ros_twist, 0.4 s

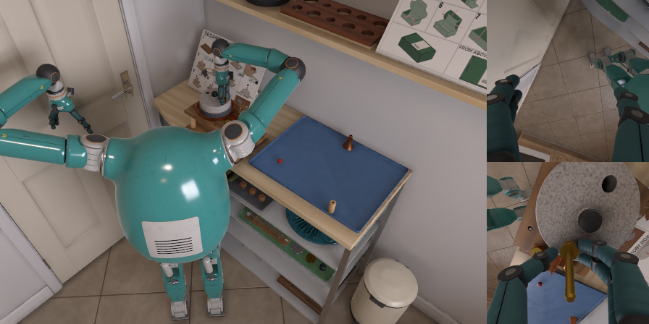R 409 -210 210, 0 0 -100, 97 -26 0, 28, tips 0 -23 146, 12 22 146, -12 22 147. L 251 378 240, 0 -1 -100, -35 -94 1, 126, tips 0 75 145, 12 -74 147, -12 -74 147. Base. Camera -903 -155 1198, 68 -7 -73, -11 -99 0

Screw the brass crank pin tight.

right_twist: {linear: {x: 0.000, y: 0.000, z: 0.000}, angular: {x: 0.00, y: 0.00, z: 0.00}}
right_gripper: {position: 0.018}
right_thumb: {thumb_x: 0.000, thumb_y: 0.015, thumb_z: 0.000}
right_index: {index_x: 0.000, index_y: -0.009, index_z: 0.000}
right_middle: {middle_x: 0.000, middle_y: -0.015, middle_z: 0.000}
left_twist: {linear: {x: 0.000, y: 0.000, z: 0.000}, angular: {x: 0.00, y: 0.00, z: 0.00}}
left_gripper: {position: 0.126}
left_thumb: {thumb_x: 0.000, thumb_y: 0.000, thumb_z: 0.000}
left_index: {index_x: 0.000, index_y: 0.000, index_z: 0.000}
left_middle: {middle_x: 0.000, middle_y: 0.000, middle_z: 0.000}
cmd_vel: {linear: {x: 0.000, y: 0.000}, angular: {z: 0.000}}
